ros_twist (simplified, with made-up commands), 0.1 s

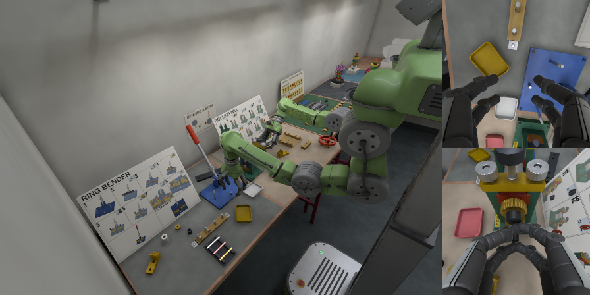R 574 -81 91, -1 68 -73, 100 1 0, 0, tips 17 0 144, 18 9 146, -18 4 146, -18 -5 146. L 480 297 111, 0 1 -100, 99 13 0, 54, tips 19 34 147, 18 -35 146, -18 -34 146, -18 34 147. Base. Camera -22 800 841, 61 -55 -58, -70 -71 -7

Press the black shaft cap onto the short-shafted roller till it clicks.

right_twist: {linear: {x: -0.002, y: -0.075, z: -0.010}, angular: {x: 0.00, y: 0.00, z: 0.00}}
right_gripper: {position: 0.000}
right_thumb: {thumb_x: 0.000, thumb_y: 0.000, thumb_z: 0.000}
right_index: {index_x: 0.000, index_y: 0.000, index_z: 0.000}
right_middle: {middle_x: 0.000, middle_y: 0.000, middle_z: 0.000}
right_ring: {ring_x: 0.000, ring_y: 0.000, ring_z: 0.000}
left_twist: {linear: {x: 0.000, y: 0.008, z: -0.003}, angular: {x: 0.00, y: 0.00, z: 0.00}}
left_gripper: {position: 0.054}
left_thumb: {thumb_x: 0.000, thumb_y: 0.000, thumb_z: 0.000}
left_index: {index_x: 0.000, index_y: 0.000, index_z: 0.000}
left_middle: {middle_x: 0.000, middle_y: 0.000, middle_z: 0.000}
left_ring: {ring_x: 0.000, ring_y: 0.000, ring_z: 0.000}
cmd_vel: {linear: {x: 0.000, y: 0.002}, angular: {z: 0.02}}
